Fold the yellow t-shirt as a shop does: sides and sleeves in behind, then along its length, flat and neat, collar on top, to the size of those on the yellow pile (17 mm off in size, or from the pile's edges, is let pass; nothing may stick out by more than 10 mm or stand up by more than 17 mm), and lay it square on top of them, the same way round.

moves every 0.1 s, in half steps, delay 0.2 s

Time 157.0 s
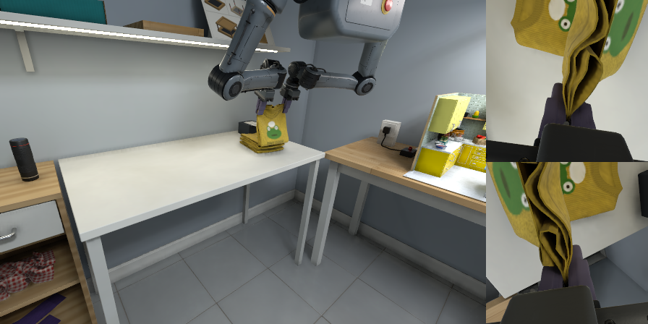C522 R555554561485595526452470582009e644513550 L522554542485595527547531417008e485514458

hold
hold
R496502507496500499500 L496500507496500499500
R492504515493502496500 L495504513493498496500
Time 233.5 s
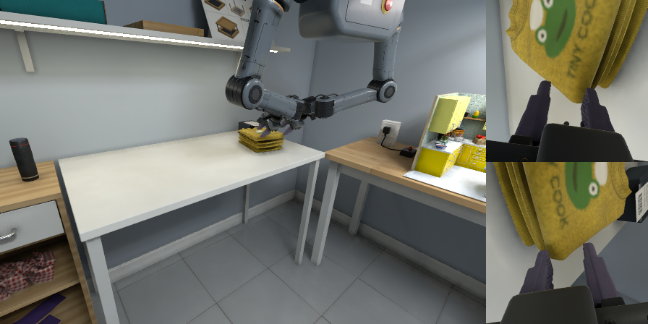C522 R557580554464568564466427559036e654519522 L526580538464568564534573441036e502520439

R497520503 L497518505
R495508511 L493510513
R493502513 L493504513
R493500513 L493500511
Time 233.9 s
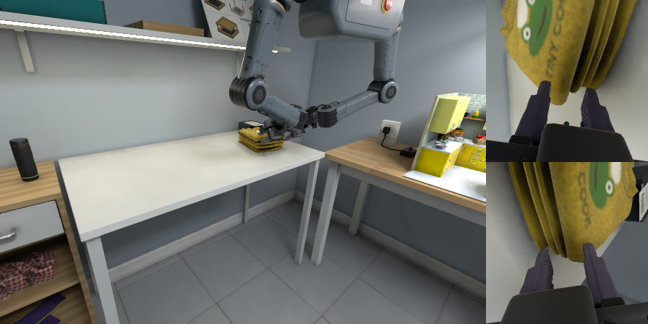C522 R557585553462565566468424556036e653520521 L526585538462564567532577445036e504520440

R493500511500500500494 L494500509498500500494
R496502507 L496502507
R497504505500500500488 L499504506500500500488
R497504503 L497506503
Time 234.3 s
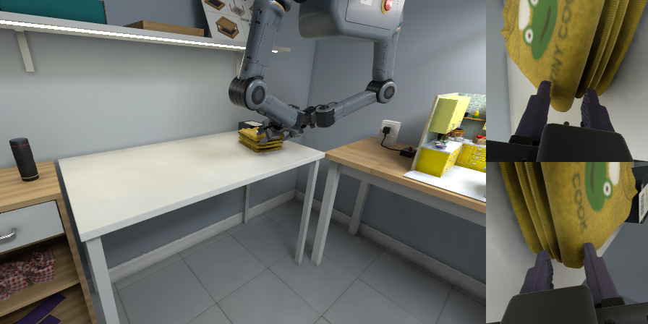C522 R556586556463565566468424556036e652520522 L525585541462564566532577444036e503520441

R497504503500498500482 L497504503500500500494
R497506503 L497504503
R499506504500500500492 L499506504500500500492
R499504504 L497506503
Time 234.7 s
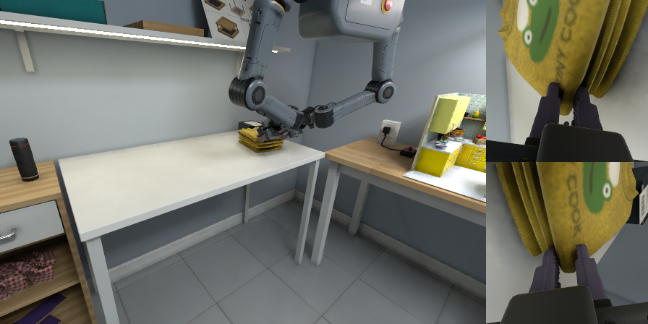C522 R555586557462565566468424556018e652520522 L524586541462564566532577444018e503520442

R499506504500500500496 L497504503500500500494
L497504503500500500494
hold
R500506502 L500504502
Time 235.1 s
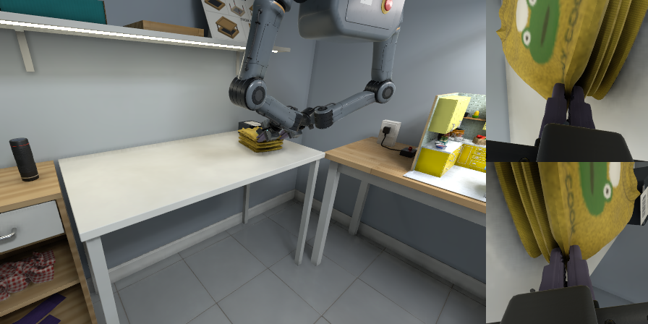C522 R554587558462564566468423556007e652520523 L524587542462564567532577445007e504520442

hold
L500504502
hold
hold
hold
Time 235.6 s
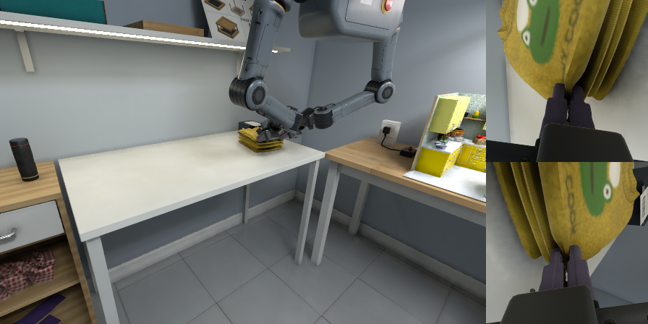C522 R554587558462564567468423556007e651520523 L524587542462564567532577445007e504520442

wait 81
R500500500493500496500 L500500502494502499500
R500496500487500493500 L500496502487502495500
R500492502482500490500 L500492500482500490500
R500488500479500487500 L500488498477500486500
R500482500475500484500 L500484498475500486500
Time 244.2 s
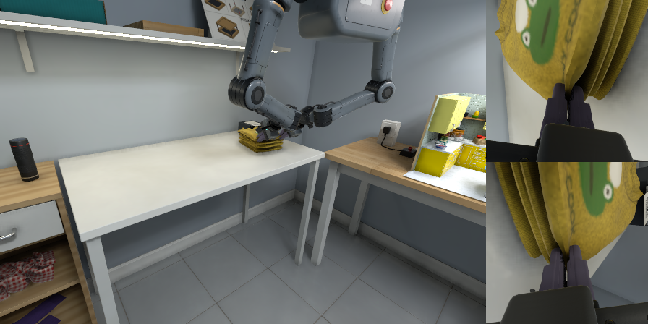C522 R554587558464569562466428560007e652520524 L524586543464569563534572440007e502520442

R500480502473500483500 L502480499473500485500
R500480502473500485500 L502480499471500483500
R500482502473500485500 L502482500473500483500
R498484500475500486500 L500486498477500486500
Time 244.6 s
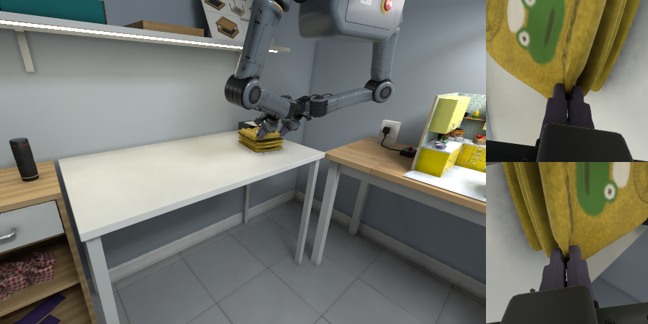C522 R554583558472582550459443571007e652519526 L524583542471582550540558429006e500519443

R500488500480500489500 L500490498480500489500
R500494500489500493500 L500494498487500493500
hold
R500500500
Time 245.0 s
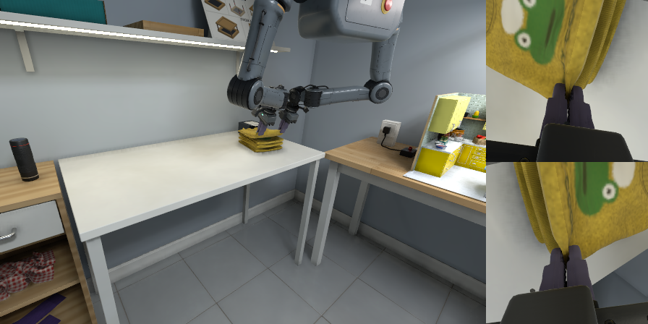C522 R554580558481593533454462580007e650520524 L524580542481592533546538420006e503520443

hold
hold
hold
L501500496
R502502499 L504500493
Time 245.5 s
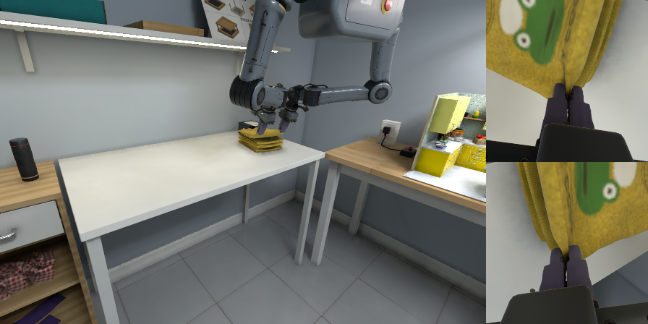C522 R554579558482593532454463581007e650520524 L524580542482593532546537419006e504520443

R503502497 L506500491
R503500497 L506500491
R501498496 L504500491
R501500496 L507500489
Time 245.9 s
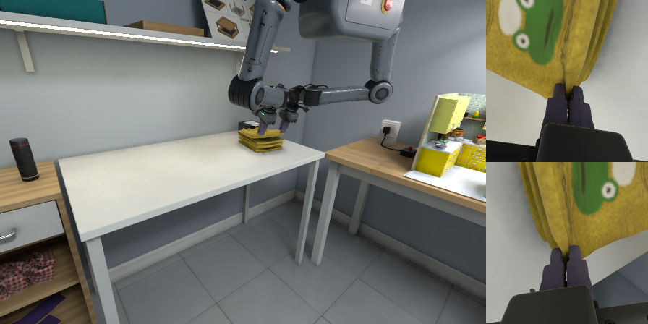C522 R555580558482593532454463581007e650520524 L525580540482593532546537419006e502520442

R503500495 L507500489
L504500491
R500500498 L504500491
R500500498 L504500493
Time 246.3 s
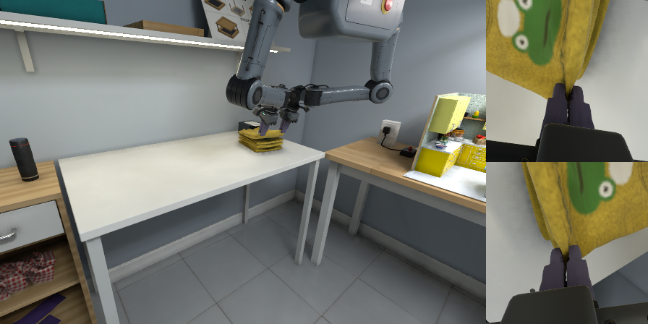C522 R555580557482593532454463581007e651520524 L527580538482593532546537419006e501519442

hold
hold
hold
hold
hold
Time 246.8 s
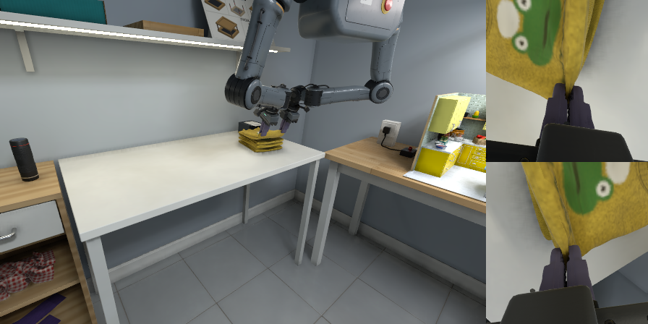C522 R555579556482593532454463581007e651520525 L527580537482593532546537419006e500519442

R500504498507500506500 L500504500509500506500
R501510496516500510500 L502508500518500510500
R503514495523500514500 L500514498521500513500
R503516497527500515500 L500516498525500514500
R506518493527500515500 L499518498527500517500
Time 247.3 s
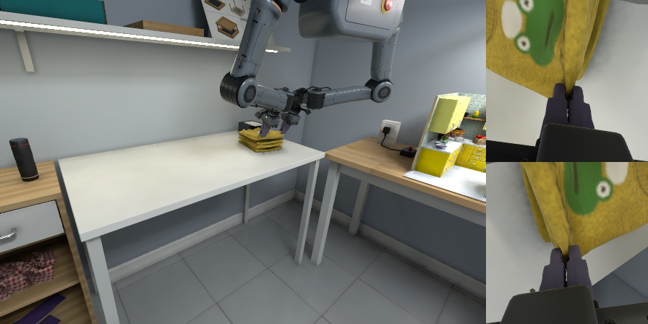C522 R555581556475587542457451576007e653519528 L527581537475587543543549424006e495518444

R504518493527500517500 L499518498527500517500
R505516495525500514500 L502516500525500514500
R503514497523500514500e494504490 L502514499523500514500
R501510496518500510500 L500510498518500510500
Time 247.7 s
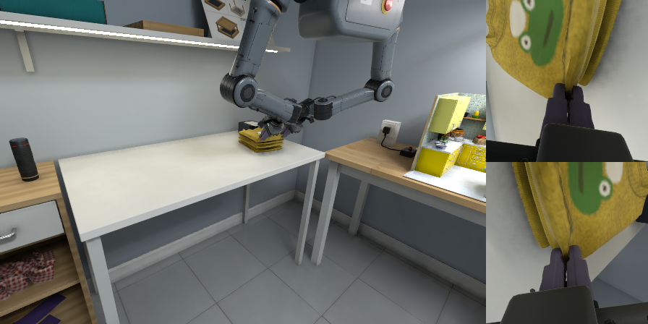C522 R556585555467575557463434565007e653519528 L527585537467575557537566435006e496518445

R501506496513500507500 L500506500513500507500
R499504498507500504500 L498502501507500504500
R500502500504500501519 L500502500502500500520
L500500500500500500500
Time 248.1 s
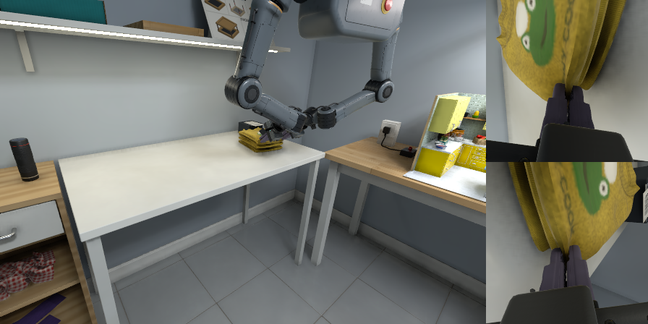C522 R557587554462565566468424556007e652519526 L527587537462565566532576444006e500520444

hold
hold
hold
hold
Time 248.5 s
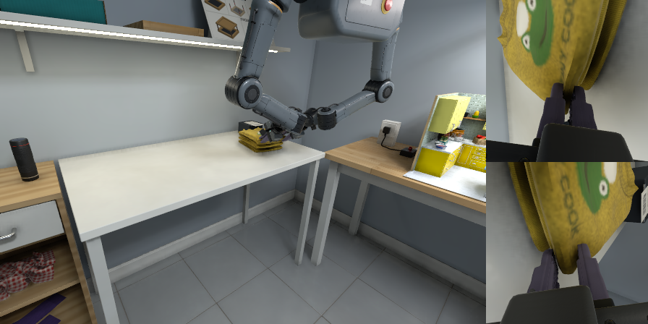C522 R557587554462564567468423556026e652520525 L527587537462564566532576444017e500520444

hold
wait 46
R504498493498500500504 L503498495500500500504
R508494485498500500508 L507494487500500500508
R514488477 L513490479
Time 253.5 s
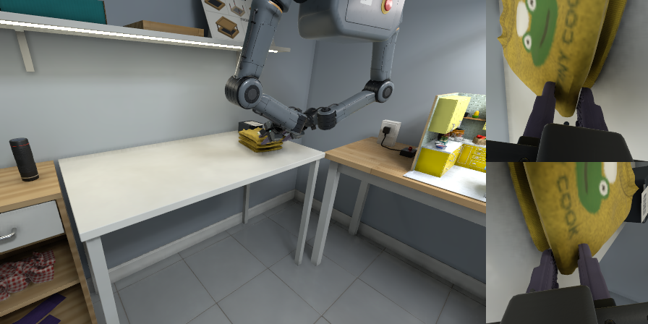C522 R557587553462565566468424556026e652519525 L527586536462564566532576444026e500520444

R517484473 L517486473e517502471
R514476477498500500500 L514478475e522500460
R510468482496500499500e516498483 L510466484497500497500e520498461
R498456500491500494500e512498482 L500456502489500493500e518498467
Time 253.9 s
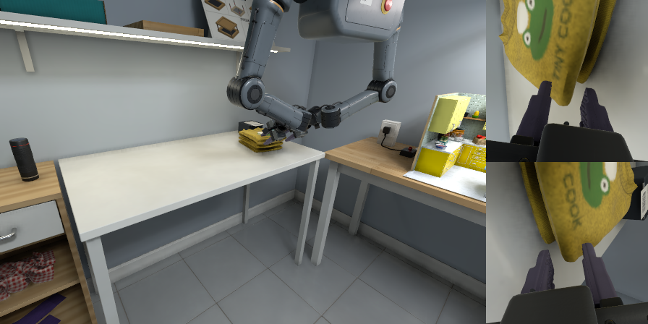C522 R560583548462565565468424557034e655519523 L531583531462565566532576444034e503520438

R489450520484500490500 L488452518481500491500e511500488
R476456541477500486500 L474456539476500488500
R468466558471500483500 L464464557473500483500
R460476564469500482500 L458476564469500482500
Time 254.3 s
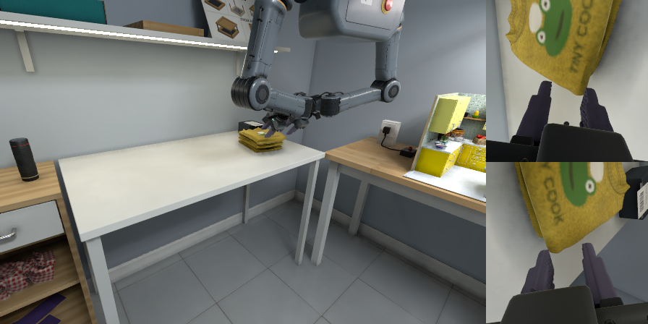C522 R558573551467576557462434565034e655519524 L528573534467575557537566434034e505520436

R460484564469500482500 L458484564469500482500
R464490565467500482500 L460490562469500482500
R466496564467500482500 L459496560467500482500
R467502560469502482500 L459500558467500482500
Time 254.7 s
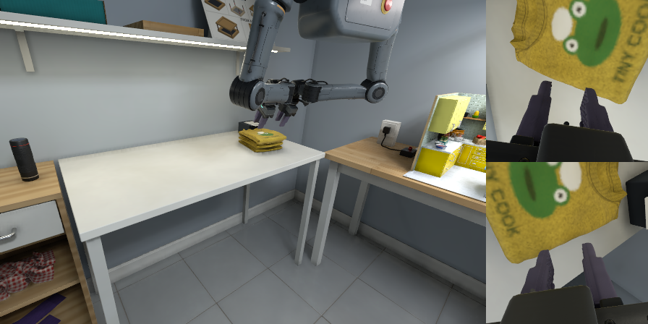C522 R550569564477589540456454577034e648520528 L520569547477589540544547423034e504521446

R467504562469500482500 L462504557469498482500
R468506558469500482500 L462508555469498482500
R469512552469500482500 L465512551469500482500
R472518549469500482500 L468518546469500482500
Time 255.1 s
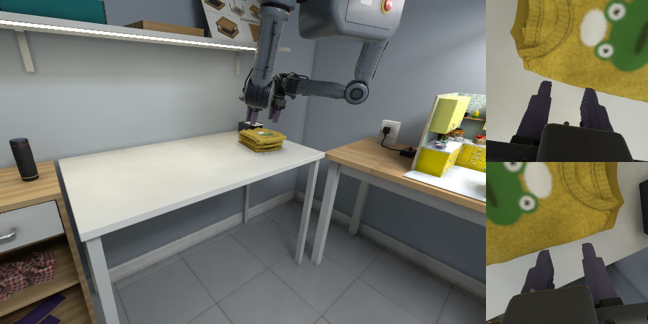C522 R542570579492599513451485586034e621522526 L510570562492599514549516414034e516521467

R475522543471500483500 L470522540471500483500
R479526534475500486500 L476526533475500486500
R486526525480500489500 L482528524480500489500
R493518513489500493500 L491518510489500493500
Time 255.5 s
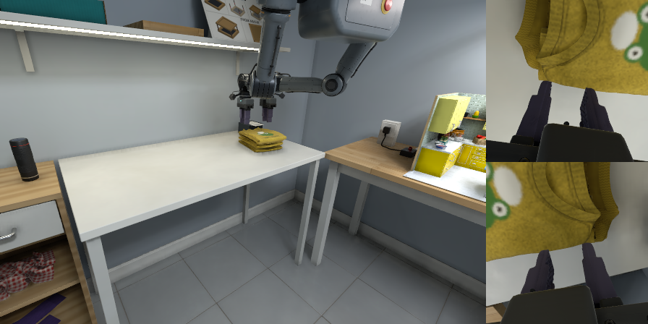C522 R536575589505599490450511586034e600514535 L504575571505599491549490414034e518514489

L498506501
hold
hold
R500512510495502497497 L493512511494498499497
